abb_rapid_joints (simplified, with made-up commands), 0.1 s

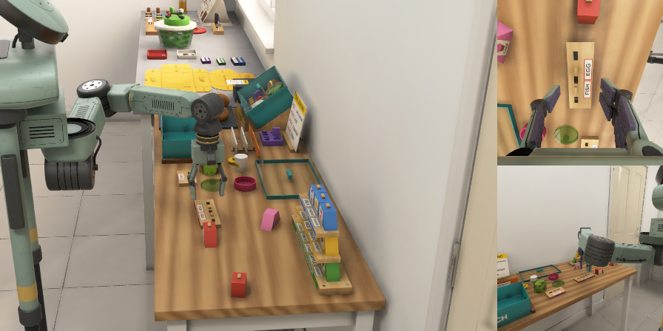R joints -81 98 79 125 77 94 49, 591 115 78, 0 0 -100, -100 8 0, 68. Torso joints 592. Base. Camera 218 -1609 926, 25 88 -40, 96 -26 3
MoveAbsJ [-81.2,98.2,78.9,125.3,76.9,94.3,49.1], v10, fine, tool0;
g_MoveTo 68.0;
Set_torso [592.4];
Set_base [0.0,0.0,0.0];

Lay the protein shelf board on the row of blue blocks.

MoveAbsJ [-81.3,96.5,82.2,126.3,80.2,92.4,48.8], v150, fine, tool0;
Set_base [0.1,0.1,0.0];
